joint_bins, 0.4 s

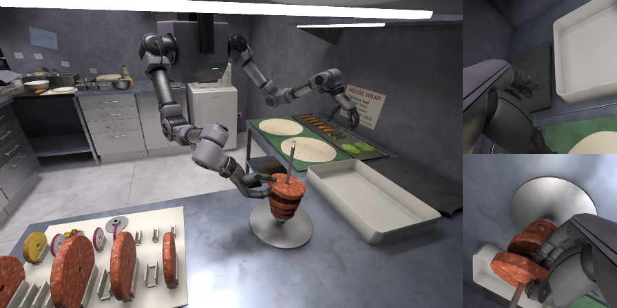R joints 32 5 78 48 -77 126, 685 -156 176, 57 82 2, 2 1 -100, 21, tips 15 30 124, 22 66 125, 5 65 126, -12 43 56, -28 40 51. L joints 28 27 95 26 -86 2, 592 424 207, 0 0 -100, -100 0 0, 96, tips 15 12 123, 26 -105 124, 5 -106 125, -16 -106 122, -40 -102 103. Torso joints 573. Base. Camera 1020 -592 590, -67 55 -50, 63 78 1

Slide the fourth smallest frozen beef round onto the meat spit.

124 133 132 133 128 127 75 128 127 128 128 128 128 128 130 127 128 127 135 128 127 133 128 128 128 128 128 128 255 128 128 128 128 128 128 128 128 128 128 128 128 128 128 128 128 128 128 128
